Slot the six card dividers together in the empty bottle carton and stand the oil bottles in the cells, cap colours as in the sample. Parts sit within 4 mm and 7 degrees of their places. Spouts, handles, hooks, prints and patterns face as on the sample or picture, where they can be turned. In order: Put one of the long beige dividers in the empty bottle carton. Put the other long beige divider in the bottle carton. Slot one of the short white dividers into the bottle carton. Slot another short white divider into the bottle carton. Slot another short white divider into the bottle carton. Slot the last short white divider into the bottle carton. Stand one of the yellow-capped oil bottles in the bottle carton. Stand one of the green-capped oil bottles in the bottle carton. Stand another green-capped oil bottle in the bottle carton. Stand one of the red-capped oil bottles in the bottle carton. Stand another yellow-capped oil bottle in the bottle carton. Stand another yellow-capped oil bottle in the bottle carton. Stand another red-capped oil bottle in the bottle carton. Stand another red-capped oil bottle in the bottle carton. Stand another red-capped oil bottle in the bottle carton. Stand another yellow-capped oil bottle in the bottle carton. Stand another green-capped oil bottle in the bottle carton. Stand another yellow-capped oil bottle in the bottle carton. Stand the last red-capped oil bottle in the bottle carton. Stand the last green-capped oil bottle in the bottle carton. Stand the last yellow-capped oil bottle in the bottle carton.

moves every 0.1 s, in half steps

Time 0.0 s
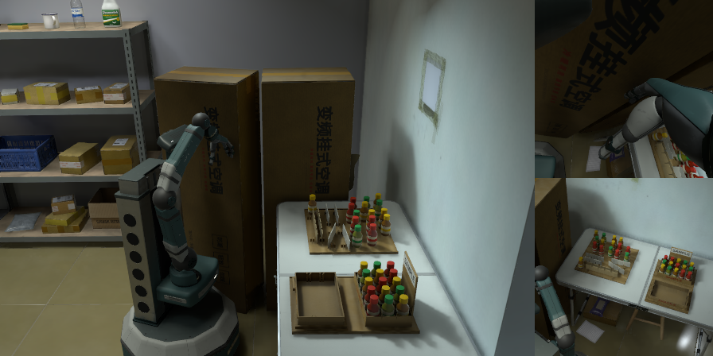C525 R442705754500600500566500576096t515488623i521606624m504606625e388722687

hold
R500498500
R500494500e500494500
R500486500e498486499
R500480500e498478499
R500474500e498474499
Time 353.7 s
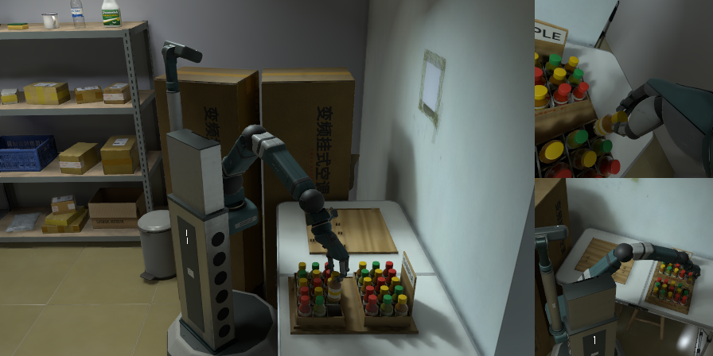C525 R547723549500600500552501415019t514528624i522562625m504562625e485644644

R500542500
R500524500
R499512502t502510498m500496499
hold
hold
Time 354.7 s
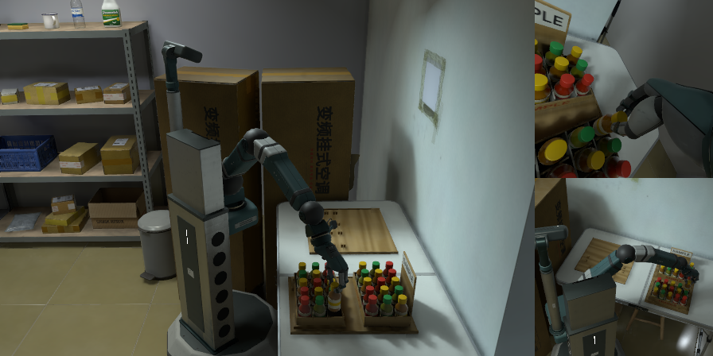C525 R547731549500600500552500415019t514528625i522562625m504562625e486646642

R503538499
R500544500
R500546500
R500536500
R500522500
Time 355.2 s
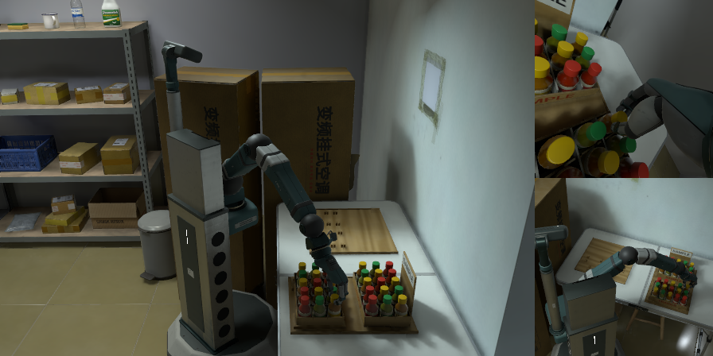C525 R547743549500600500552500415019t514528625i522562625m504562625e488650639

R499508502
R499502502
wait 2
Rt501505499i499496499m500498500
Rt500499500i500499500m500499500
Rt500498500i500502500m500502500
Rt500496500i500504500m500505500
Rt500492500i500511500m500510500
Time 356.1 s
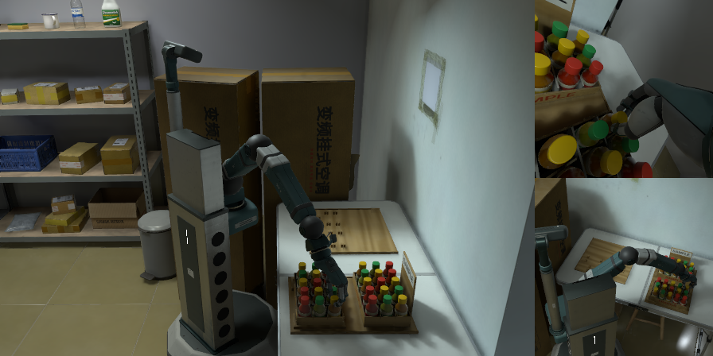C525 R547744549500600500552500415022t514525625i522563626m504563625e488650638

Rt501494500i500512500m500510500
Rt501497500i500507500
Rm500503500
hold
Rt500501500
R500494500
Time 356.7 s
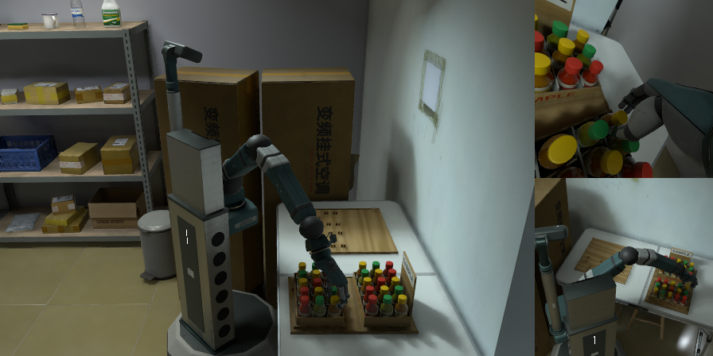C525 R547744549500600500552500415038t515520625i522573626m504573625e488650638

R500482500
R500460500
R499434502
R498414504
R497402507
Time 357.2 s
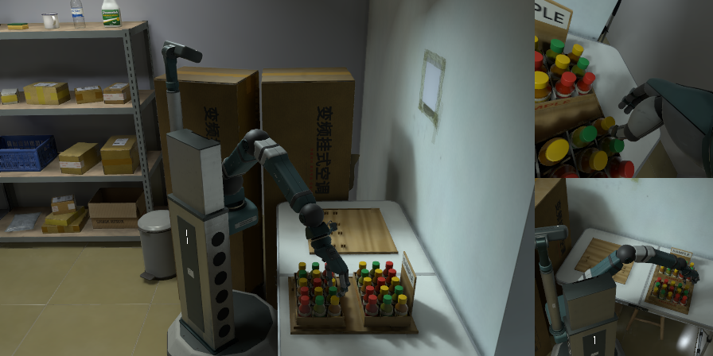C525 R547731549500600500552500415037t515521625i522573626m504573625e486645642

R492402514
R485412524
R479434532
R475460539
R473480545
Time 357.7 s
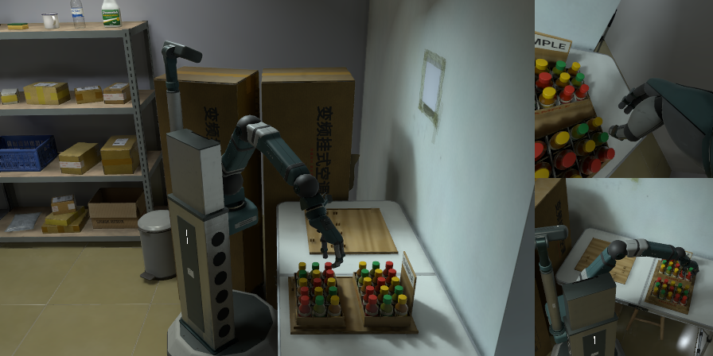C525 R542710557500600500552500415037t515521625i522573626m504573625e480636653

R471492548
R474498543
R480500528
R492500514
R498500505
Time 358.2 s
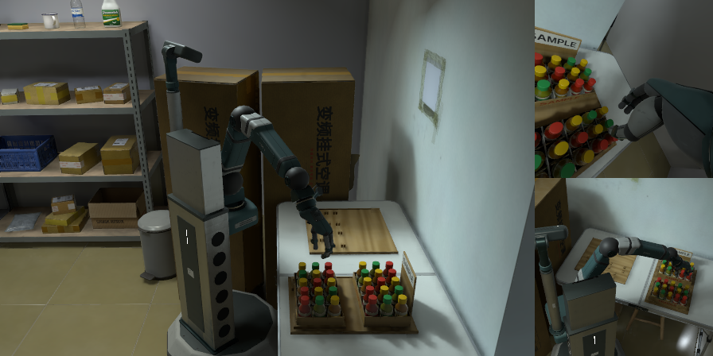C525 R537709566500600500552500415037t515521625i522573626m504573625e475630661

hold
hold
hold
hold
hold
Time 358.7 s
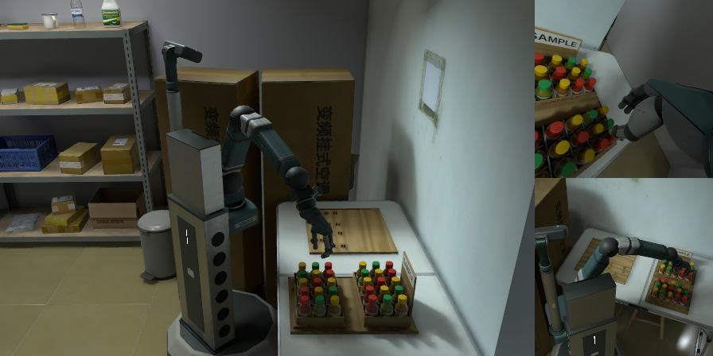C525 R536709566500600500552500415037t515521625i522573626m504573625e475630661

hold
hold
hold
hold
hold
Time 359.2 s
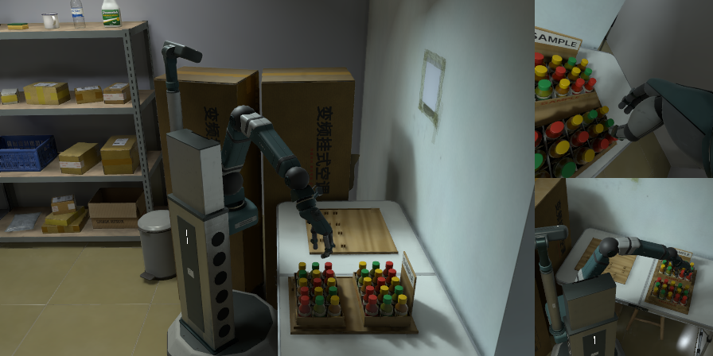C525 R536709566500600500552500415037t515521625i522573626m504573625e475630661

done
